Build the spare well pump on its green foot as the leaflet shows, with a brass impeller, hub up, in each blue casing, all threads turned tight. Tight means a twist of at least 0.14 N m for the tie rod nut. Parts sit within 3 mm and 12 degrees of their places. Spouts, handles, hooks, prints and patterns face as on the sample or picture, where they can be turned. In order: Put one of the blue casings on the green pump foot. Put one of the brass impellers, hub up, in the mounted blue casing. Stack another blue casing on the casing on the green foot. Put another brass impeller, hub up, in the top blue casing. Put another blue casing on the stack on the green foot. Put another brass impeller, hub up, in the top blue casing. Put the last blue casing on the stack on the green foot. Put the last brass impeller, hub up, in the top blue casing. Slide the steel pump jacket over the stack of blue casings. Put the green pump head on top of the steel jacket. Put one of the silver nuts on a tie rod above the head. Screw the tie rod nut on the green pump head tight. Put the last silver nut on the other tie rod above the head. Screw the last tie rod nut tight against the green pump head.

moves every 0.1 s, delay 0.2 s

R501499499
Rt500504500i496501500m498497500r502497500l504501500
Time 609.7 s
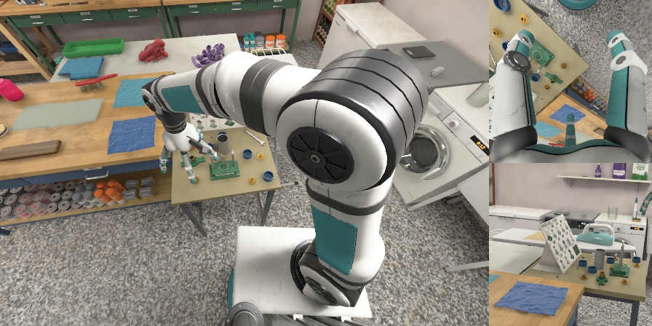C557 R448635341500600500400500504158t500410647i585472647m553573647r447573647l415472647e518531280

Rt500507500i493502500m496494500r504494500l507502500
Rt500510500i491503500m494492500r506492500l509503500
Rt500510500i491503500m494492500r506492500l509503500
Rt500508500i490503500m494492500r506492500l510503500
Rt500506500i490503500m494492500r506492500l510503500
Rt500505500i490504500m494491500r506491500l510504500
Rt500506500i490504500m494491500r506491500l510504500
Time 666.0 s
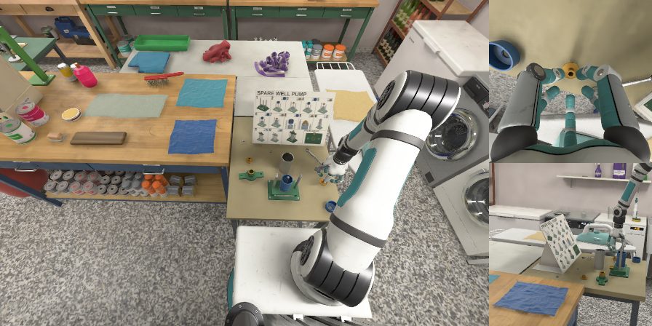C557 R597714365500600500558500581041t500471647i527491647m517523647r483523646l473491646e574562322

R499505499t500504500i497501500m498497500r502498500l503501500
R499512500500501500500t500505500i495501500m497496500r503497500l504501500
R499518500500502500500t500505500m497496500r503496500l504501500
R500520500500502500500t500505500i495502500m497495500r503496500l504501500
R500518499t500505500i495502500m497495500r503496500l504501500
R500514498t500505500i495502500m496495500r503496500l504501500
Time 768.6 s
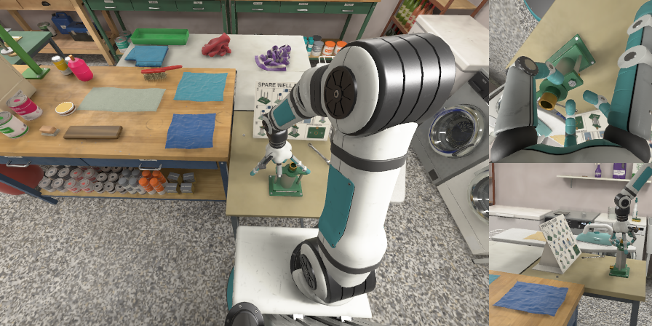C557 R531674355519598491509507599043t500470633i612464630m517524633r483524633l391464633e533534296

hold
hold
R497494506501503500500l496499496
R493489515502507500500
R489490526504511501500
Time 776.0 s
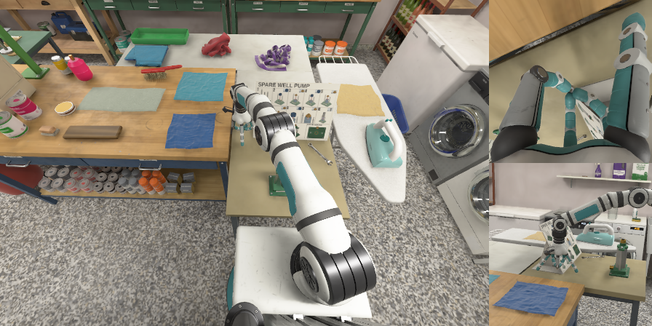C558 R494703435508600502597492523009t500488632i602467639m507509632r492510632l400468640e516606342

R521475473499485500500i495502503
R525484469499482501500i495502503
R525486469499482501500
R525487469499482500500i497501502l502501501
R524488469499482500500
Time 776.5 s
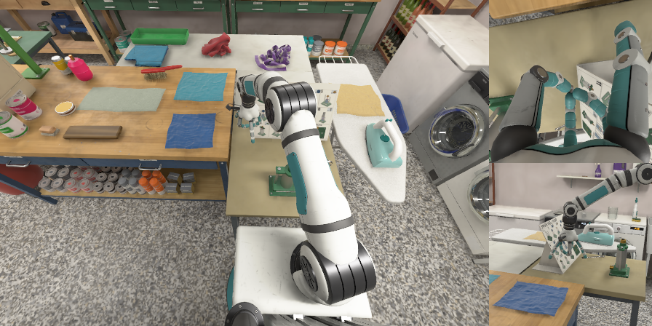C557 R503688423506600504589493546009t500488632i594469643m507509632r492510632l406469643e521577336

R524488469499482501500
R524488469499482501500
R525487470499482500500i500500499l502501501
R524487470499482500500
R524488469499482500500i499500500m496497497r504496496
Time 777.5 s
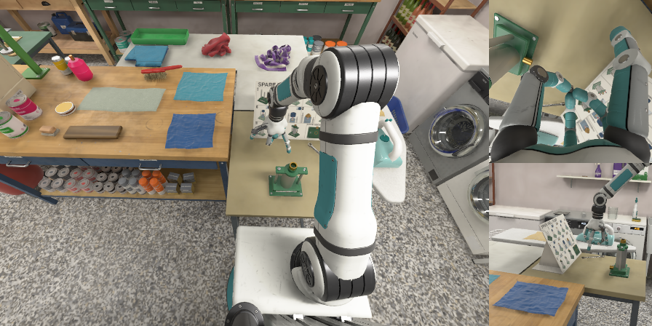C557 R528675392502600506541494591009t500488632i589471645m507509632r492510632l410471645e535545314

R525488470500482500500
R525488470500482500500
R524488470500482500500
R524489469500482500500
R524492469500482499500
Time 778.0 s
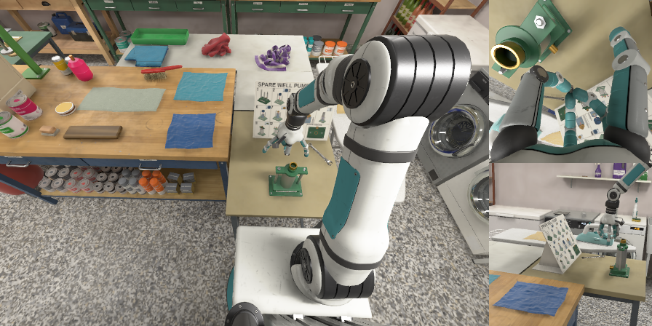C557 R540669376499600507509493599009t500488632i589471645m507509632r492510632l411471645e541536300

R524495470501482499500
R523500471501483500500
R522504472500484500500
R519510476500486499500
R515514482501489499500
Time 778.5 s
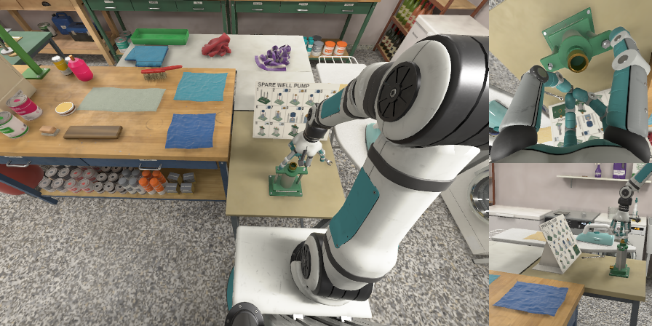C557 R552667361497600508477492597009t500488632i589471645m507509632r492510632l411471645e545530288

R509514489500493500500
R504511494
R502507497
R501503498
hold
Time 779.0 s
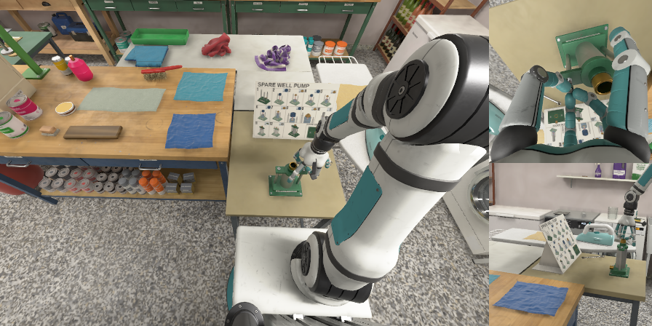C557 R557674354496600508463491593009t500488632i589471645m507509632r492510632l411471645e547530288

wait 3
R500500500
hold
R500500500
hold
hold
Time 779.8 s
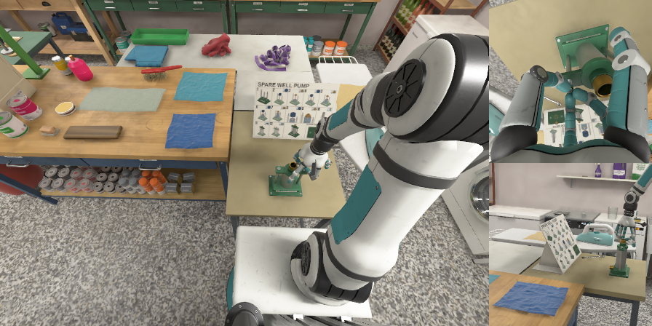C557 R557674354496600508463492593009t500488632i589471645m507509632r492510632l411471645e547531289

R501499499t500504498m495498497
hold
R501499499499499500500
R500500499498499501500
hold
R501500499498500501500
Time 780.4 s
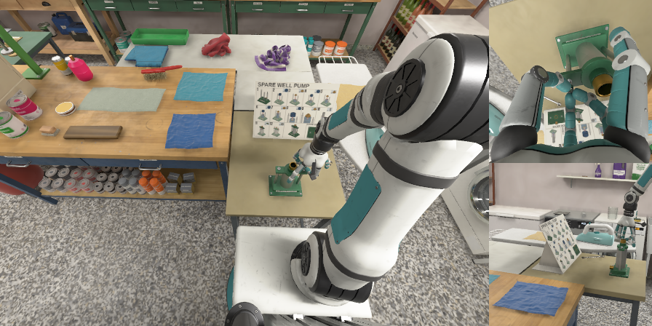C557 R557674354496600507463492592008t500488632i589471645m506510632r492510632l411471645e547531289

R501499500498500501500
R500500500498500501500
R500500499498500501500
R500501499
R501503499
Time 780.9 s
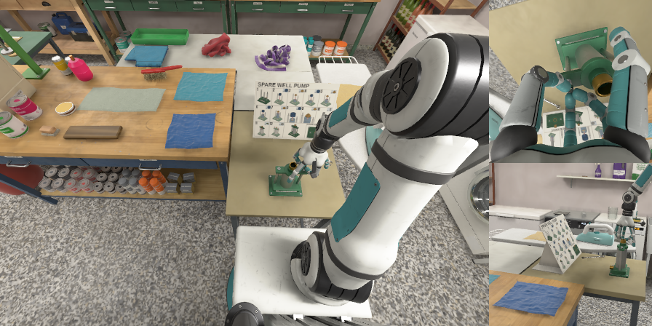C557 R557675354494600503462495592008t500488632i589471645m506510632r492510632l411471645e548532291

R501505499
R501506499m497497498r505496496
R500505499
hold
hold
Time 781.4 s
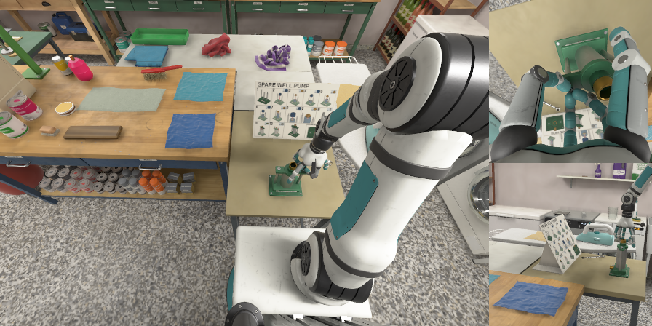C557 R557677354494600502462496593008t500488632i589471645m506510632r492510632l411471645e548533293

R501499499
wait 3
R500500499t500503498m498498498r503497497
Rt500501500m499500500r500499500
Rt500499500m500501500r500501500
Rm501501500r499501500
Rt500498500
R501500499t500498500m501502500r499502500
Rt500495500i503499499m503504500r498503500l497499499
Rt500497500i512496493l487496493
Rt500498500i513496492l484495491
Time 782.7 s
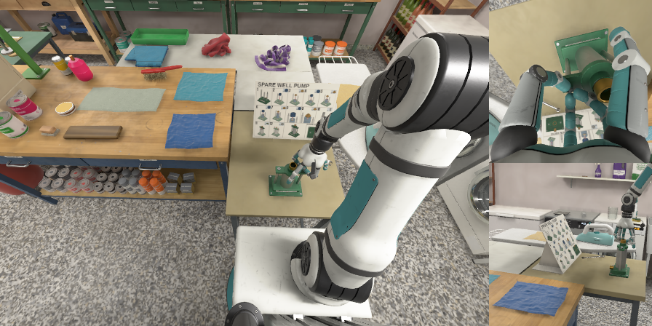C557 R557677354494600502462496593011t500486632i589471645m507510633r492511632l411471645e549533293

R501499499498499501500i513496492l485495490
R501498500493498501500i511496492l489497492
R502498501490495503500i509497493l492498493
R502500500489490507500i507498494
R501500503492490507500l497499497
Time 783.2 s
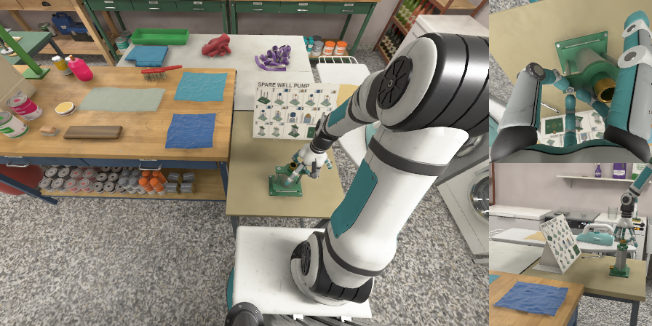C557 R557677354493600498461499592019t500483632i605466636m510514633r490514632l393465634e549534295

R500501509496495504500
R500501509499510501500
R502500504501533500500t500501500
R503500501501549500500
R502500500501555500500t500505499
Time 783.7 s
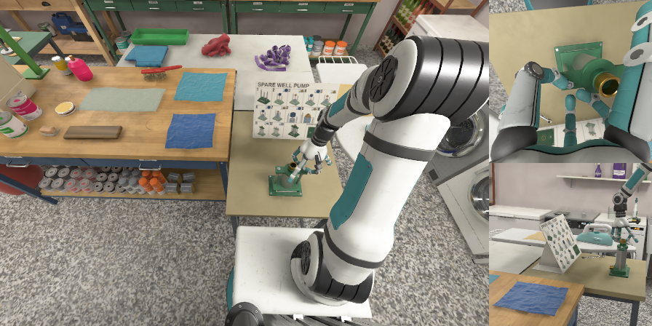C557 R557677357485598485456507589021t500480633i612464630m510514633r490514632l388464630e551538302

R501500500501556500500t500505498
R501500500501556500500t500506498
R502500501501555500500t500507497
R503500502501554500500t500507497
R502499500501544500500t500507496
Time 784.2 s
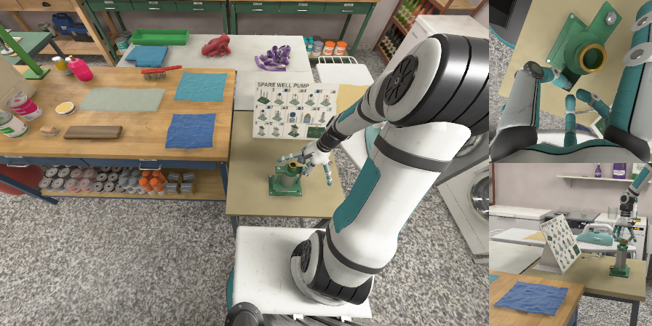C557 R558677357480598503547507588021t500479634i612464630m510514633r490514632l388464629e553534296

R498499495501524500500t500507496
R497499493501498500500t500506496
R498500494501473500500t500504497
R501500496500456500500t500500499
R501500498500449499500t500497502
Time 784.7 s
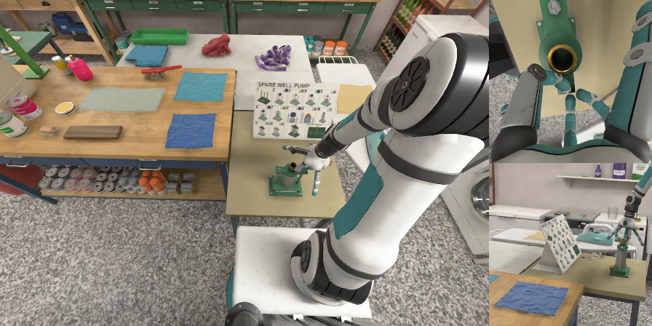C557 R557677355485598514586506551017t500486631i612464630m510514633r490514632l388464629e551532291

R501500500500446499500t500496503l499500500
R500500500500445500500
R501500500499446500500t500498501
R501500501499446499500
R501500503500452499500
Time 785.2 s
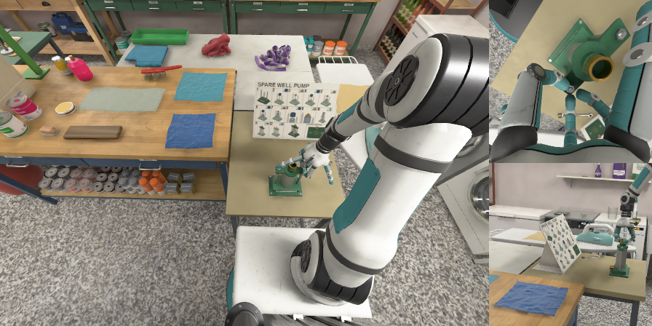C557 R557677354480598497513506599018t500483633i612464630m510514633r490514632l387463629e552535297

R499500507500473500500
R498500508500498500500
R500500504500526500500
R502499501501546500500t500503498
R502499499501555501500t500505497
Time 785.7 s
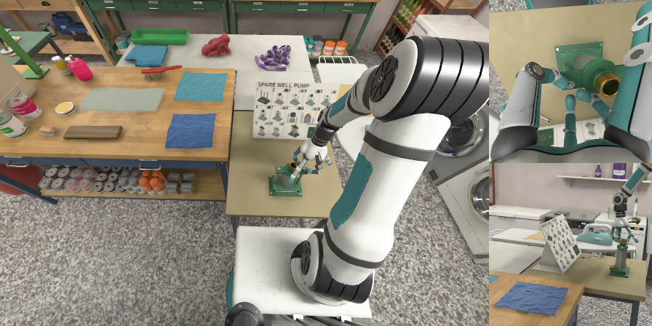C557 R557678357486598485453507588021t500480634i612464630m510514633r490514632l387464629e551538302

R502499499501556501500
R502499500501556500500t500507496
R503499500501556500500t500507496
R503499501501555500500t500507496
R503499501501550500500t500507496
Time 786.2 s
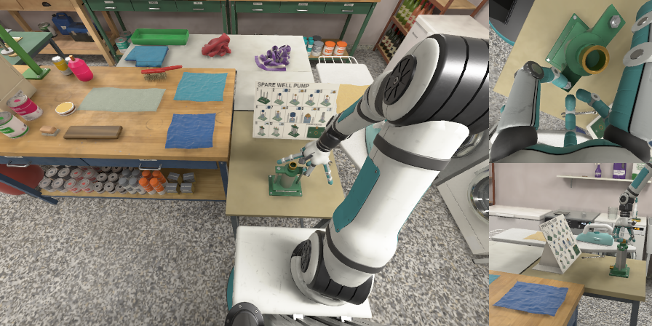C557 R558677357480598502541506591021t500479634i612464630m510514633r490514632l387464629e553535297

R499499498501531500500t500508496
R496499494501507500500
R497499494500480500500
R500499495500461500500
R502500498500451500500t500497501
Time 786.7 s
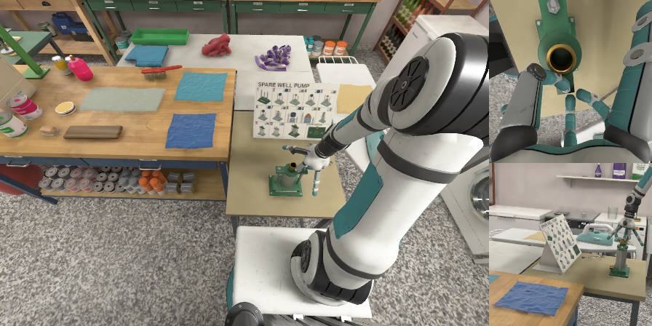C557 R557677356485598515587506549017t500485631i612464630m510514633r490514632l387464629e551532291

R501500499500447500500t500495502
R501500500500446500500t500496502
R501500500499446500500
R501500501499445499500t500499501
R501500502500448499500
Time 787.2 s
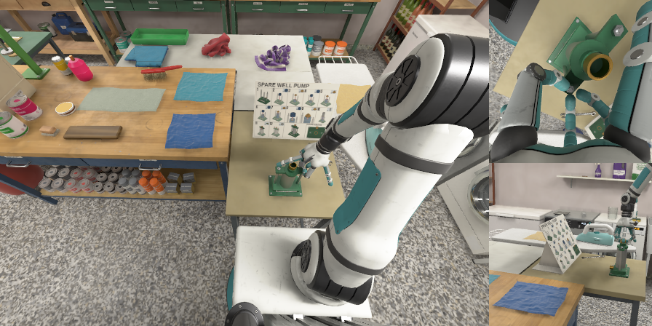C557 R557677354479598498519506598018t500483632i612464630m510514633r490514632l387464629e552535296

R499500505500466500500
R498500509500490500500
R499500506500518500500
R502499502501541500500
R503499499501553500500t500505497
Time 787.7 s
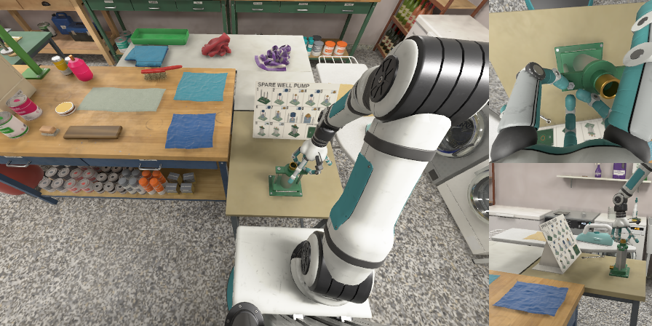C557 R557678356486598485451507587020t500480634i612464630m510514633r490514632l387464629e551538302

R502499499501556501500
R502498500501557501500t500506496
R503498500501557500500t500507496
R503499501501555500500t500507496
R503499501501553500500t500508496
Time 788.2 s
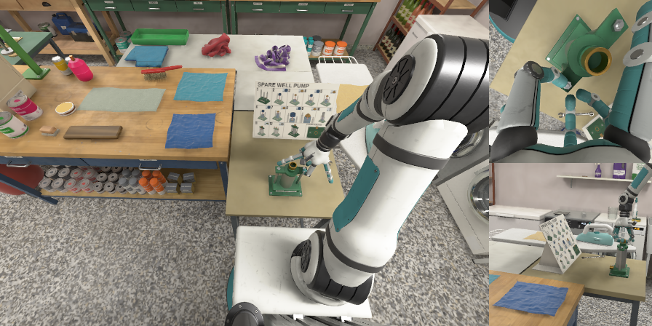C557 R558677357479598501536506593021t500479634i612464630m510514633r490514632l387464629e553535297

R500499498501537500500t500508496
R496499495501515500500t500508495
R497499494500487500500
R500499495500464500500
R502500497500451500500t500498501
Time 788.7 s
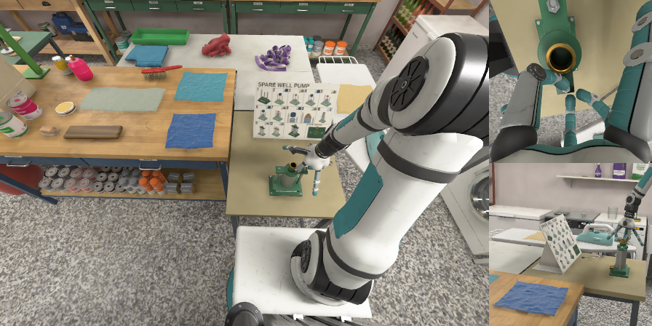C557 R557677356486598515588506548017t500485632i612464630m510514633r490514632l387464629e551532291

R501500499500447500500t500495503
R500500500500446500500
R500500500499445500500t500497502
R501500501499445499500
R502500502500447499500
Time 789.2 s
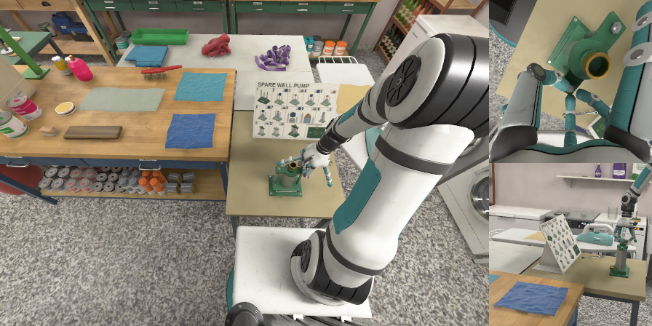C557 R557677354479598499523506597018t500484632i612464630m510514633r490514632l387464629e552535296

R501499501500462500500
R501499500500483500500
hold
hold
R499500504
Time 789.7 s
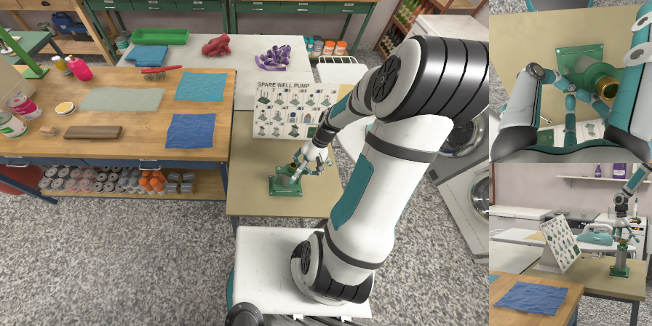C557 R558678355486598485450506586019t500482632i612464630m510514633r490514632l387464629e552537301

R497501508500504500500
R499501506500523500500
R501499501501543501500
R502499499501553501500t500505498
R502499499501555500500t500506497
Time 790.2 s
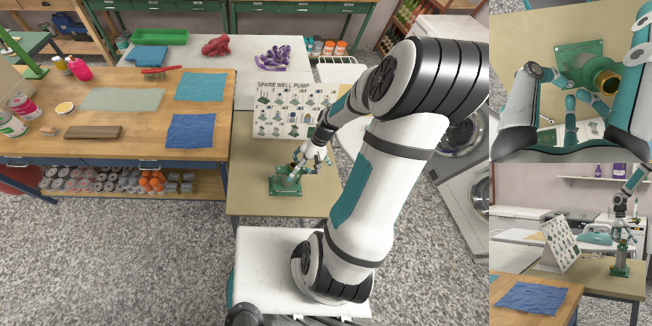C557 R557678357485598486462507592022t500478634i612464630m510514633r490514632l387464629e552538303

R502499500501556500500t500507497
R503499500501556500500t500507496
R504499501501556500500t500507496
R503499501501552500500t500507496
R499499498501533500500
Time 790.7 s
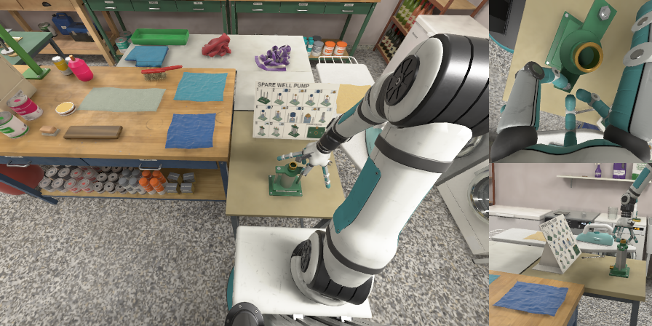C557 R558678357480598506556506583021t500480634i612464630m510514633r490514632l387464629e553534296

R496499495501510500500t500507496
R497499494500482500500t500505496
R500499495500460500500
R502500498500449500500t500498501
R501500499499446500500t500496503
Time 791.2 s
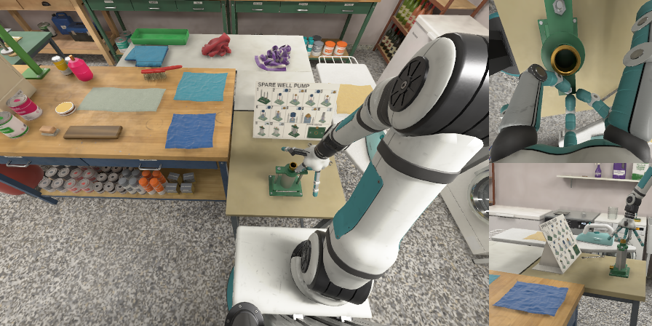C557 R557678355484598513582506557016t500486630i612464630m510514633r490514632l387464629e551532291

R500500500499445500500t500496503
R501500500500446500500
R502500501500446500500
R501499502500448500500
R499500506500466500500
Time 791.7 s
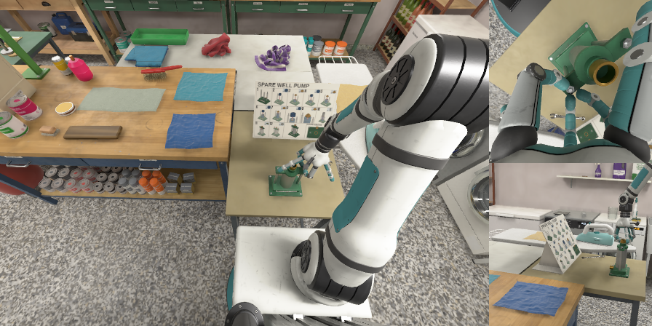C557 R557678354480598494499506600019t500483632i612464630m510514633r490514632l387464629e553536298

R497500509500490500500
R499500506500518500500
R502499502501541500500
R503499499501553500500t500505497
R502499499501556500500t500506496
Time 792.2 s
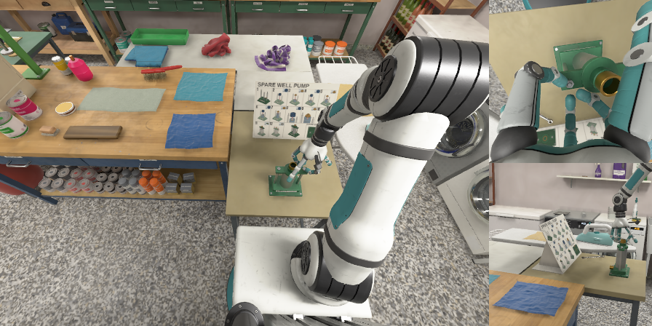C557 R557678357484598486460507591022t500478635i612464630m510514633r490514632l387464629e552538303

R502499500501557500500t500506496
R503499500501557500500t500507496
R503498501501557500500t500507496
R503499501501554501500t500508496
R500499498501536501500
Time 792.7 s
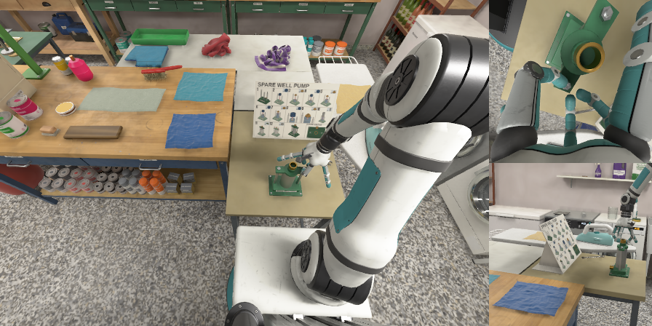C557 R558678357480598505554506584021t500479634i612464630m510514633r490514632l387464629e553534296

R497499494501513500500t500507496
R497499494500485500500t500506496
R499500495500462500500
R501500498500450500500t500498501
R501500499500446500500t500495503
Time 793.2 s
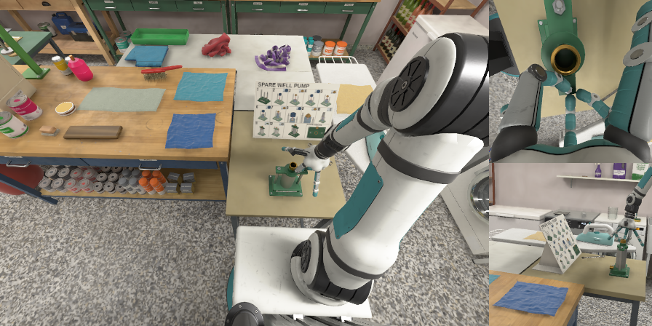C557 R557678355484598513583506556016t500487630i612464630m510514633r490514632l387464629e551532291

R501499500500445499500
R501500500500446499500
R501500501500446499500
R502500502499447500500
R500500505499464500500
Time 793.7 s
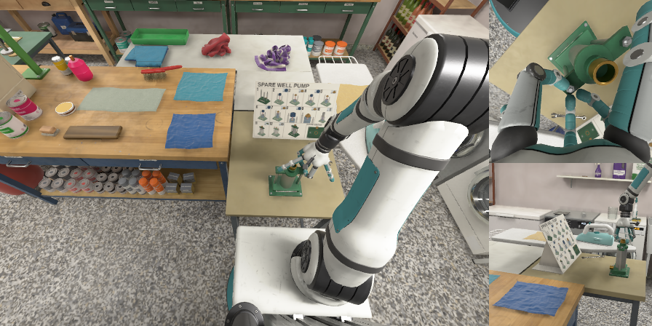C557 R557678354481598495501506600019t500483632i612464630m510514633r490514632l387464629e552535298

R497500509500487500500
R498500506501516500500
R501499502501540500500
R503499500501553500500
R503499499501556500500t500505497
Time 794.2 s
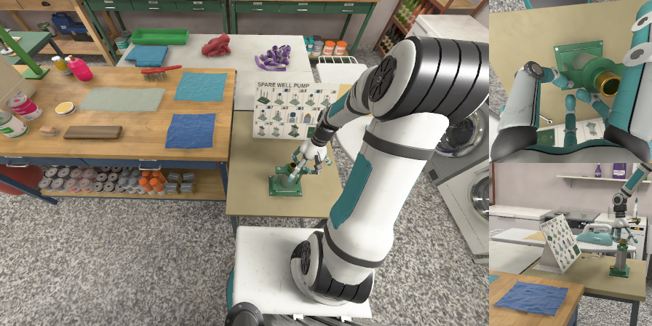C557 R557678357485598486459506591022t500479634i612464630m510514633r490514632l387464629e552538303

R502499500501556501500t500506497
R502499500501556501500t500507496
R503499501501556500500t500507496
R504499501501555500500t500507496
R500499499501539500500t500507496
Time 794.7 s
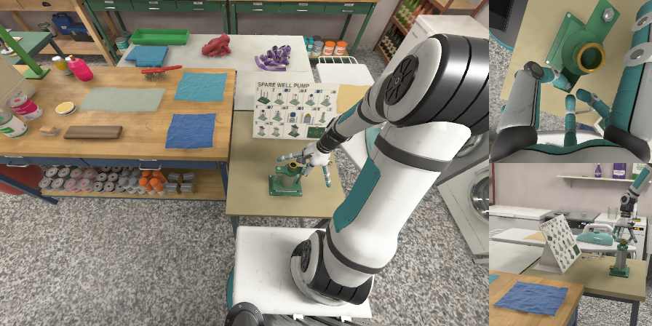C557 R558678357480598505552506585021t500479634i612464630m510514633r490514632l387464629e553535296

R496499495501516500500t500508496
R497499494500487500500t500506496
R500499495500464500500
R501500497500451500500t500500499
R501500498500447500500t500496502
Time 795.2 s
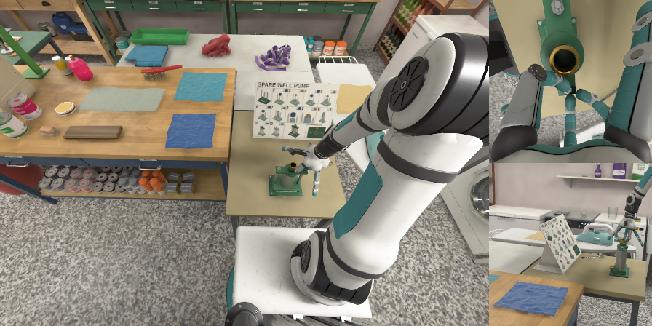C557 R557678355485598513583506555016t500486631i612464630m510514633r490514632l387464629e551532292

R501500500499446500500t500495503
R501500500499445500500
R501500501500445500500
R501499502500447499500
R500500505500462499500
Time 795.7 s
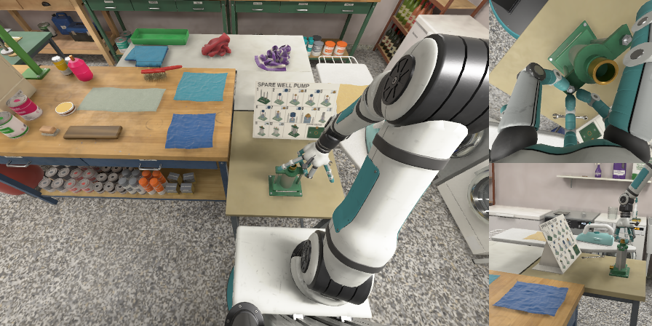C557 R557678354480598494503506600019t500483632i612464630m510514633r490514632l387464629e553536298

R498500509
R499500507500513500500
R501499502501538500500
R502499499501552501500t500504498
R502499499501556501500t500506497
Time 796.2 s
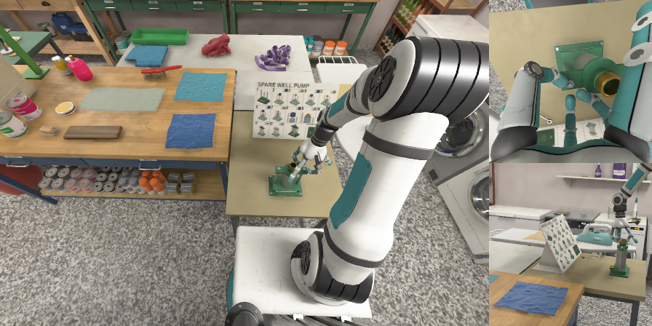C557 R557678357485598486458507590022t500478634i612464630m510514633r490514632l387464629e552538303

R502499499501556500500
R502499500501556500500t500507497
R503499501501557500500t500507496
R504499501501556501500t500507496
R501499499501540501500t500507496
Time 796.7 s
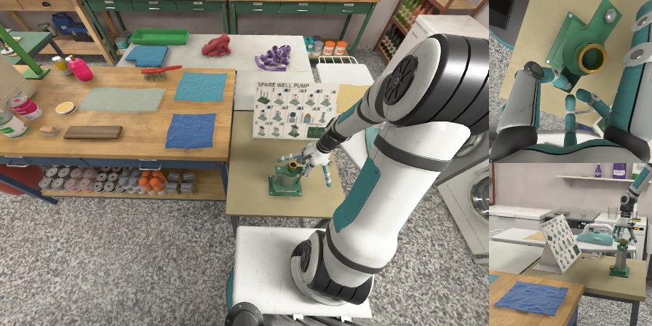C557 R558678357480598505550506586021t500479634i612464630m510514633r490514632l387464629e553535297

R497499495501518500500t500508496
R496499494500490499500
R499500495500466500500
R501500497500452500500t500501499
R501500498500447500500t500496502
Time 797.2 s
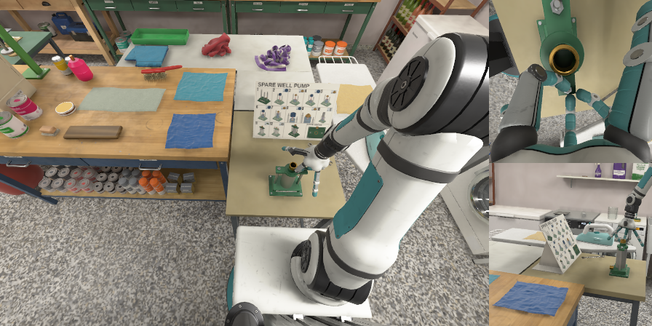C557 R557678356485598515587506549017t500485631i612464630m510514633r490514632l387464629e551532291

R501499500500446500500t500495502
R501500500500446500500t500496502
R501500501500445499500
R501500502500446499500
R501499501499460500500
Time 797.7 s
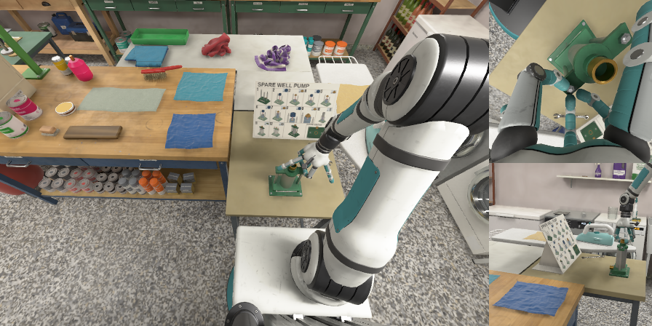C557 R557678354480598496505506600018t500483632i612464630m510514633r490514632l387464629e553535298

R501499500499481500500
hold
hold
R499500504
R497501508501504500500
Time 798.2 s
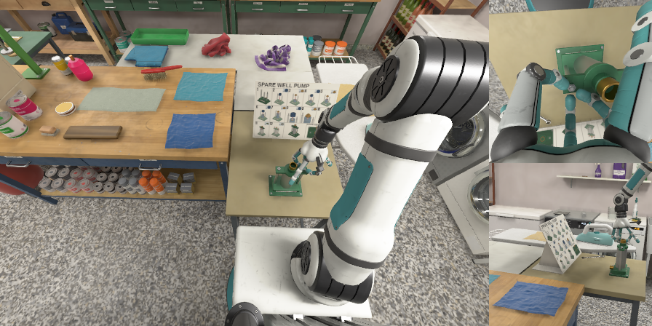C557 R558678355486598485450507586019t500483632i612464630m510514633r490514632l387464629e552538302

R499500506501523500500
R501499502501543500500
R502499499501553500500
R503499499501556501500t500506497
R503498500501556501500t500506497
